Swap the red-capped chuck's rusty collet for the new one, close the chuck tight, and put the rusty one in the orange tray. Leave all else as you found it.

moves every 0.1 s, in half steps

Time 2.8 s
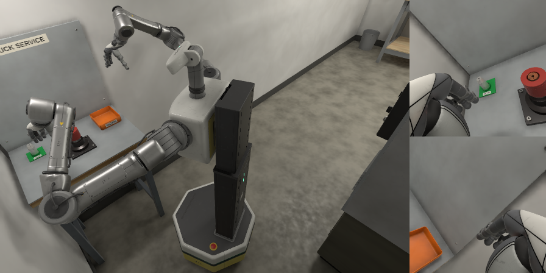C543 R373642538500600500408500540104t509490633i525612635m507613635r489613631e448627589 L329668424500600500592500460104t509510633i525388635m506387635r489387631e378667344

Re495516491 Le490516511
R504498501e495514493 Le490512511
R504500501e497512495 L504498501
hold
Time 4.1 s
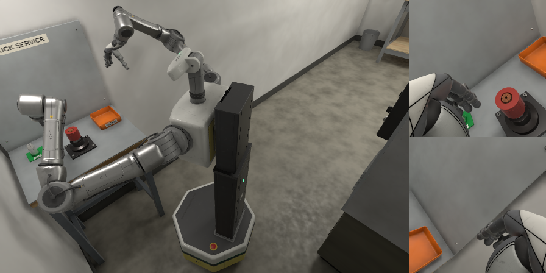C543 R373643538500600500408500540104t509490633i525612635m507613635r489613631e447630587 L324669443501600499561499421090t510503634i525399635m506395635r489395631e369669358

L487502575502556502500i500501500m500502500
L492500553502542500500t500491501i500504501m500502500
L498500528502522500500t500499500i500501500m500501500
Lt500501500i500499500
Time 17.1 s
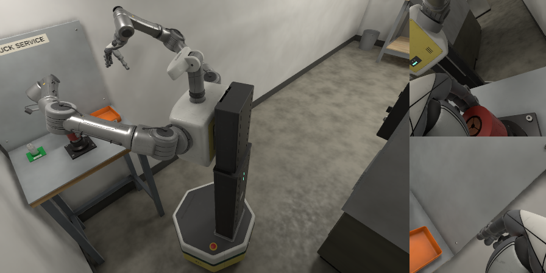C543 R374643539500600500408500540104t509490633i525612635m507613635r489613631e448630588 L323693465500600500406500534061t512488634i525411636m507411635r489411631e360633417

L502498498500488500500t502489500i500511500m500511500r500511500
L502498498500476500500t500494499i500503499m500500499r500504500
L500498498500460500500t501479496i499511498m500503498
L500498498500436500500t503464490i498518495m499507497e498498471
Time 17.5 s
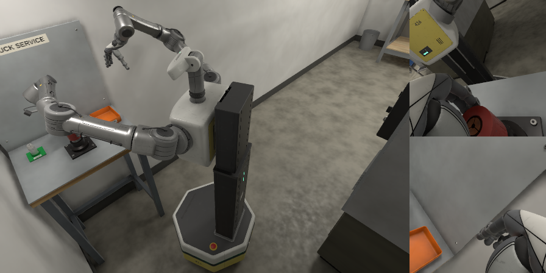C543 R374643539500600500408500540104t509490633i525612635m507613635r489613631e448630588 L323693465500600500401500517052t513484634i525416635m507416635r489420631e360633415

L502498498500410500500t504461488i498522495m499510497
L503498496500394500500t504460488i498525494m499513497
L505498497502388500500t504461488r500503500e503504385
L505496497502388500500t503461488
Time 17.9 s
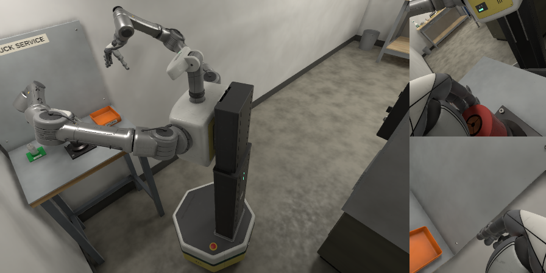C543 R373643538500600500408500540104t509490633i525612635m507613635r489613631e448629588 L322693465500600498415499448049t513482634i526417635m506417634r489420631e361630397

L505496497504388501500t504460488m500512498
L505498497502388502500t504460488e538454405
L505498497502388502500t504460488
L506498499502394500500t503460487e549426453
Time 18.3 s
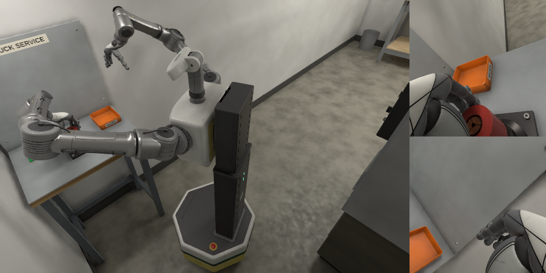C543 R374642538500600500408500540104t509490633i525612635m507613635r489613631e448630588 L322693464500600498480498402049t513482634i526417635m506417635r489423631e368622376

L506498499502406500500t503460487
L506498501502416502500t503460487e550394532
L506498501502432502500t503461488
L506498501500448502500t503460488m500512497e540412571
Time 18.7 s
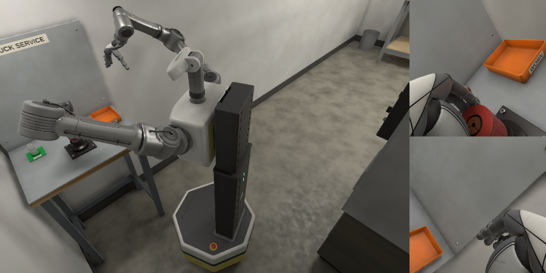C543 R374642538500600500408500540104t509490633i525612635m507613635r489613631e448630587 L322693464501600500540500408049t513482634i526417635m506417635r489423631e379601379

L504498501498458502500t503461488e530442557
L506498501498462502500t503460488e513478522
L508498501500464500500t503460488e494512485
L508500501500458500500t503460488e479538463
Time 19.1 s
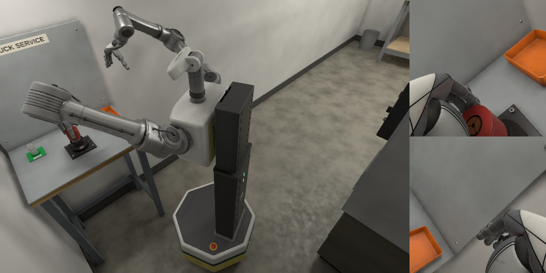C543 R373643538500600500408500540104t509490633i525612635m507613635r489613631e448630587 L322693464501600499565499424049t513482634i526417635m506417635r489423631e383595383

L506500501500432500500t503461488i497525494e465560461
L506498503500404502500t503461488e456568481
L506498503500392502500t503461488e458550524
L506498503500390500500t503461488
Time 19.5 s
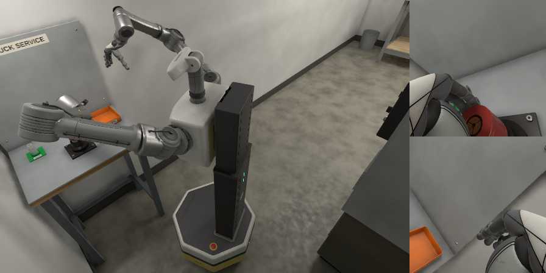C543 R374642538500600500408500540104t509490633i525612635m507613635r489613631e448630587 L323693464501600500597500476049t513482634i526417635m506417635r489423631e376606379

L503498505500388500500t503460488
L503498505498388502500t503460488e490482624
L503498505496388499500t503460488
L502498502496388499500t503460488m501512497
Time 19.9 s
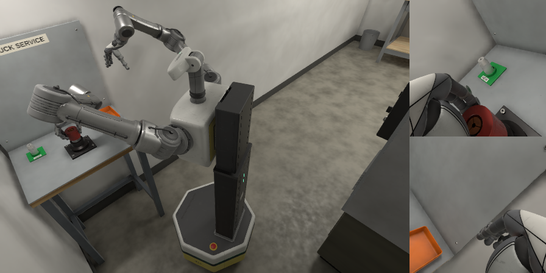C543 R374642538500600500408500540104t509490633i525612635m507613635r489613631e448630587 L323693464500600501584499555049t513482634i525417635m506417635r489423631e373604400

L502498502498388500500t503460488e495512615
L502498502498388500500t503460487e498518609
L500498502498388500500t503460488e499528601
L500498502498396500500t503460488
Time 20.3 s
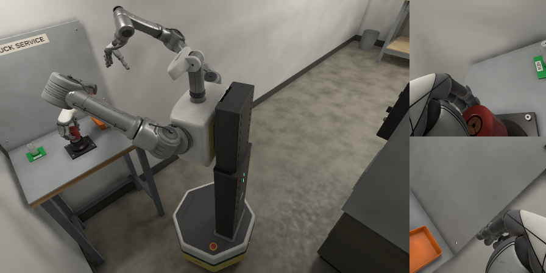C543 R374643539500600500408500540104t509490633i525612635m507613635r489613631e448630587 L323693464500600501517499599049t513482634i526417635m507417635r489423631e373606421

L500498500498434500500t503460488
L500498500t503461488
Lt503461488
Lt503461488
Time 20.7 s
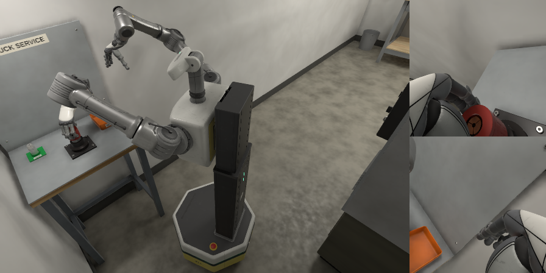C543 R374642539500600500408500540104t509490633i525612635m507613635r489613631e448630587 L323693464499600500488500599049t513482634i526417635m507417635r489423631e372610426

Lt502470493i498519497m500509498
Lt500490498i499507499m500503499
L500498498500504498500t500501500i500499500m500499500
L500498498500510498500r500499500
L500498498500516500500t500501500r500498500
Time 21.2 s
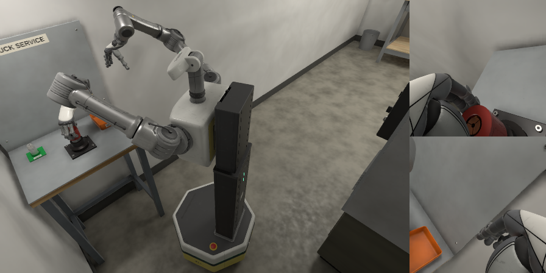C543 R373643539500600500408500540104t509490633i525612635m507613635r489613631e448630587 L323693464500600500493500600053t513484634i526414635m507415635r489422631e372610426

L502498498502532500500i500499500m500499500
L502498498502552500500t500502500i500498500m500497500r500496500e505482479
L503498496500578500500t499506500i500493500m500493500r500491500
L503498496500598500500i499493500m500492500r500489500
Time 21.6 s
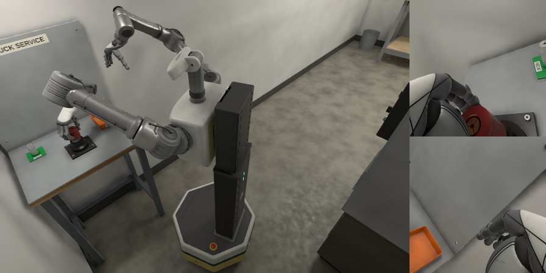C543 R374643539500600500408500540104t509490633i525612635m507613635r489613631e448630587 L323693464500600500537500593061t512487634i526410635m507410635r489416631e373605420

L503498496502608500500i499495500m500495500
L501498496502612500500t500501500i499500500m500499500e502488403
L503498496502612500500t500499500i500502500m500503500
L502500498502612500500i500503500
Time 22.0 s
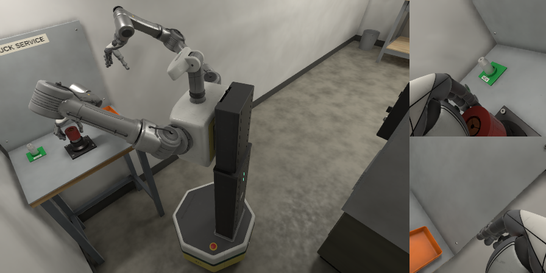C543 R374642539500600500408500540104t509490633i525612635m507613635r489613631e448630587 L323693464501600499593500537065t512489634i525408635m507409635r489410631e374602400

L502500498502610500500e501524387
L501500496502610500500
L501498496502612498500
L500498498504610499500e503542413
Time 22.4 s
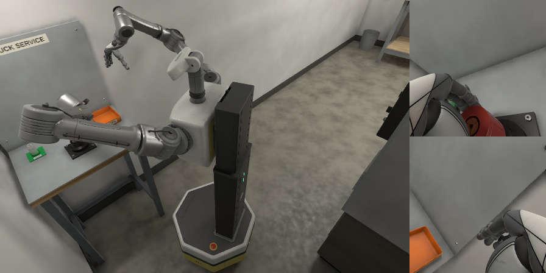C543 R374642538500600500408500540104t509490633i525612635m507613635r489613631e448630587 L323693464501600498591499458063t512489634i525410635m507410635r489410631e375608378

L500498498504596499500
L498498498504580499500
L498496500502572500500e497512492
L498496500502572500500e482544485
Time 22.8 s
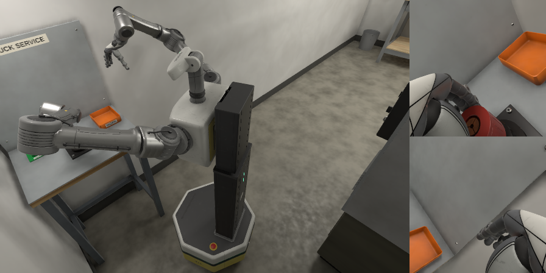C543 R374643538500600500408500540104t509490633i525612635m507613635r489613631e448630588 L323693464500600499551499414063t512489634i525410635m507410635r489410631e376611370

L500498500502572500500e466578485
L502498500500574498500e459596490
L502498498500586498500
L502498500501602496500
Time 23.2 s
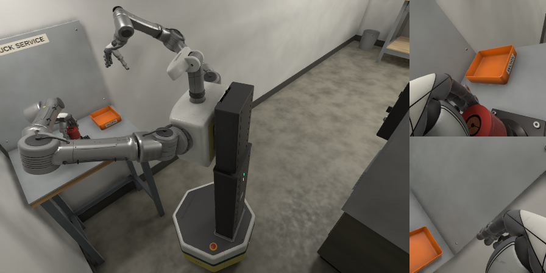C543 R373642538500600500408500540104t509490633i525612635m507613635r489613631e448630588 L322693464499600499493499400063t512488634i525410635m507410635r489410631e369627368

L504498503501612496500
L505498505501612496500
L506498503498612498500e460544617
L506500501496612497500
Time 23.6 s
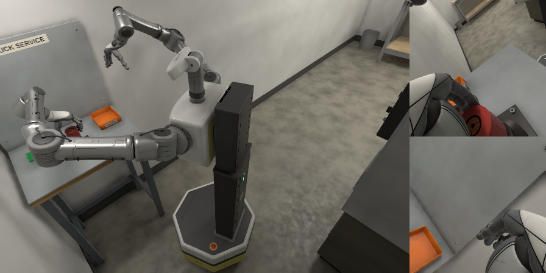C543 R373643538500600500408500540104t509490633i525612635m507613635r489613631e448630588 L322693464499600501422500437063t512488634i525410635m507410635r489410631e360639385

L506500501496612499500e480516635
L506500501496610499500
L506496501496604499500e501494615
L506500501496598499500e516452612
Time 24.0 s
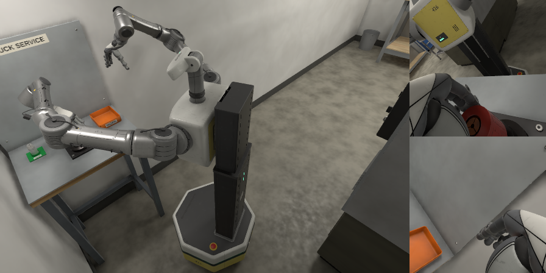C543 R373643538500600500408500540104t509490633i525612635m507613635r489613631e448630587 L323693465500600502401500510063t512488634i525410635m507410635r489410631e358641407

L504496499496574501500e519442588
L502492498496536501500
L503496496496510501500
hold
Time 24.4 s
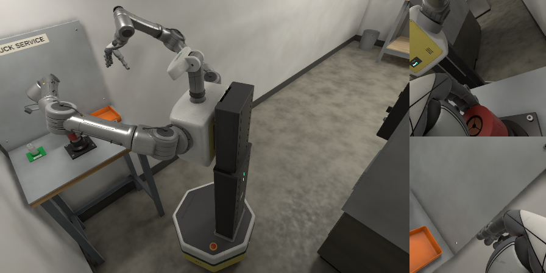C543 R374642539500600500408500540104t509490633i525612635m507613635r489613631e448630587 L323693465500600501406500535063t512488634i525410635m507410635r489410631e360633417

hold
L502498498498498500500t501497500i500503500m500504500r500503500
L502498498500494500500t501493500i500507500m500507500r500507500
L502500498500490502500t502490500i500510500m500510500r500510500
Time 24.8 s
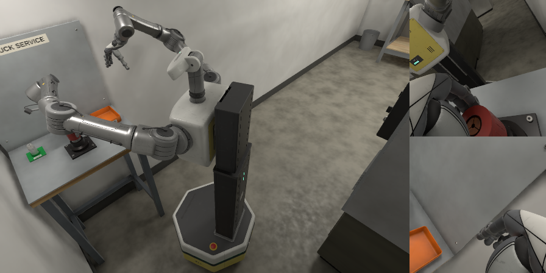C543 R374643539500600500408500540104t509490633i525612635m507613635r489613631e448630587 L323693465500600500405500532055t513485634i525414635m507415636r489414631e360633417

L500500498500486502500t502489500i500511500m500511500r500511500
L500498498500470500500t500494499i500503499m500502499r500504500e500502500
L500500498500448500500t501478496i499511498m500505498
L499500496500420500500t503464491i498519496m499509497e498492457
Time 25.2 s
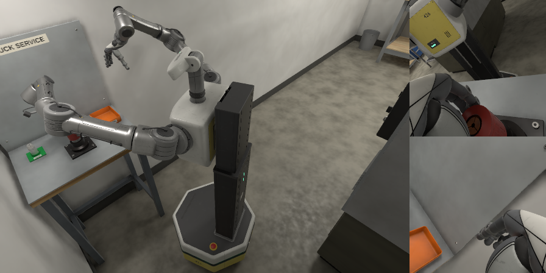C543 R374643539500600500408500540104t509490633i525612635m507613635r489613631e448630587 L323693465500600499400500504051t513483634i526415635m507416635r489420631e360632414

L501498496500400500500t504461489i498522496m499512497
L503498496502390500500t504460488i497525495m500515497e500502393
L503498496502388500500t504461488m500515496r500503500e505516373
L503498496502386500500t504460488
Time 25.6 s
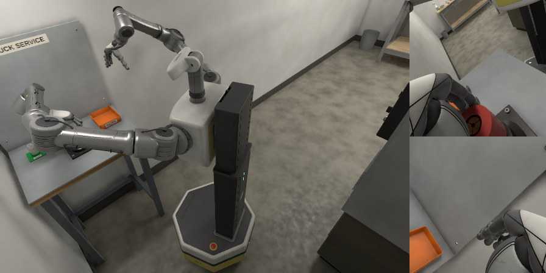C543 R374643538500600500408500540104t509490633i525612635m507613635r489613631e448630588 L322693464500600498420499440050t513482634i525416635m506416635r489420631e361631393

L503498496502386500500t504460488
L502498498504388501500t504461488
L502498498504390503500t504460488e545442430
L502498498502398502500t504460488
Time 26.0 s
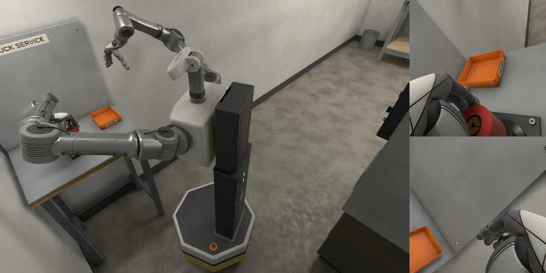C543 R374642538500600500408500540104t509490633i525612635m507613635r489613631e448630588 L322693464501600499499499400050t513482634i526416635m506416635r489423631e369622374

L502500500502410502500t504460488e543416494
L502500500502420502500t504460488
L502498500502434502500t504460488m500514497e543404553
L500498498502444502500t504460488e536420558
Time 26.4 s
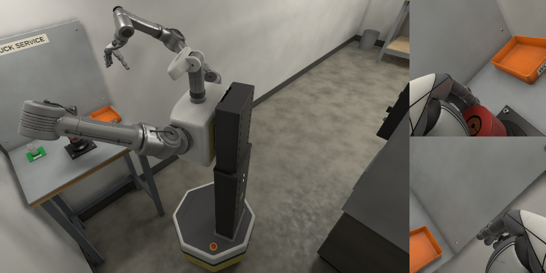C543 R374643538500600500408500540104t509490633i525612635m507613635r489613631e448630587 L322693464501600500551499414050t513482634i526416635m506417635r489423631e379603377

L502498498500450500500t504460488e519460533
L502500498500448500500t504460487e495508495
L502502498500428500500t504460487e472550472
L502500498500404502500t503460487e460564486
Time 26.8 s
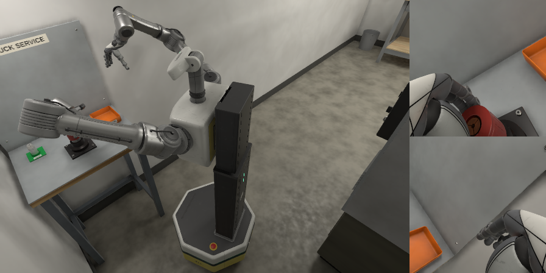C543 R374642538500600500408500540104t509490633i525612635m507613635r489613631e448630587 L323693464501600500584499446050t513482634i526416635m506416636r489423631e379602377

L502500498500390502500t503460487
L500500500500388502500t503460487
L502500500498388500500t503460487
L502500500498388500500t503459487e490482620
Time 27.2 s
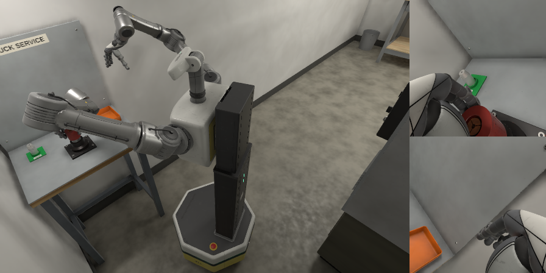C543 R374642539500600500408500540104t509490633i525612635m507613635r489613631e448630587 L323693464500600502597499524050t513482634i526417635m506417636r489423631e374605388

L500498500498386500500t503459487
L500498500498386500500t503459487
L500500500496388499500t503459487e495512617
L500500500496388497500t503458487
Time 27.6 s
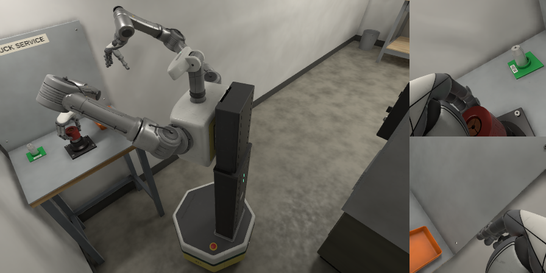C543 R374642539500600500408500540104t509490633i525612635m507613635r489613631e448630587 L323692464499600501548500588050t513483634i525417636m506417636r489423631e373604411

L500500500498388498500t503458487e499528601
L500500500500392498500t503459487
L502500500498430500500t503459487
L502500498498472498500t503459487m501513496
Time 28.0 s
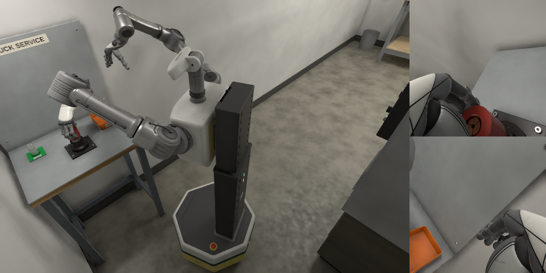C543 R373643539500600500408500540104t509490633i525612635m507613635r489613631e448630587 L323692464499600500489500599050t513482634i525416636m505417636r489423631e373609427

Lt503460487
Lt503460487
Lt502467492i498519496m501511497
L500500498500502500500t500487498i499507499m500504499
L500500498500504500500t500501500i499500500m499500500
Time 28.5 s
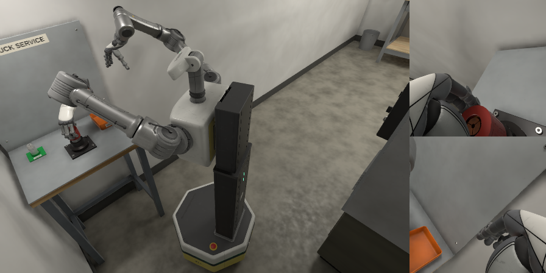C543 R374642539500600500408500540104t509490633i525612635m507613635r489613631e448630588 L323692464499600500488500599050t513482634i525416636m506416636r489423631e372609427

L501500496502508498500i500499500m500499500r500499500
L501500496502514498500t500501500r500498500
L502500498500530498500m501499500
L504498499500550500500t500501500i500498500m500498500r500497500
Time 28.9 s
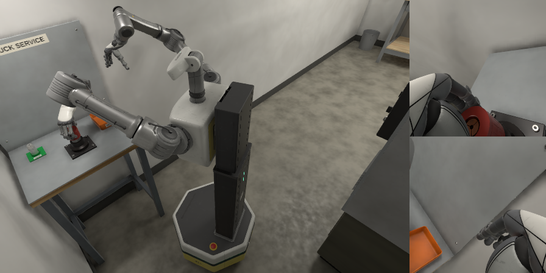C543 R373643539500600500408500540104t509490633i525612635m507613635r489613631e448630588 L322693464499600500500500600054t513485634i525415636m506414636r489421631e373608425

L505498497500576500500t499505500i500494500m500494500r500492500e508474461
L503496494500598500500t499507500i500493500m500493500r500488500
L503498496500608500500t499504500i500495500m501496500
L503498496502612500500t500501500i500499500m501500500r500495500e500488405
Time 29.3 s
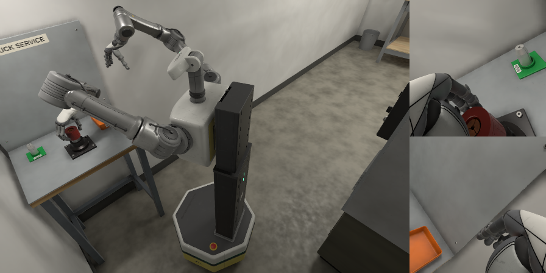C543 R374642539500600500408500540104t509490633i525612635m507613635r489613631e448630588 L323692464500600500561501579066t512490634i525408636m506408636r489410632e374602412

L501500496502612498500t500498500i500502500
L502498498502610498500e499512387
L502500498502612500500
L503500496502612500500e494552376
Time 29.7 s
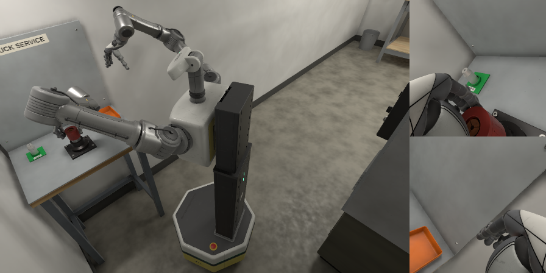C543 R374643539500600500408500540104t509490633i525612635m507613635r489613631e448630588 L323693464500600499600500509063t512489634i525410636m507409636r489409632e375603389

L501500496502612498500
L499498496504610499500
L498496498504596499500e509514451
L500496498504580499500
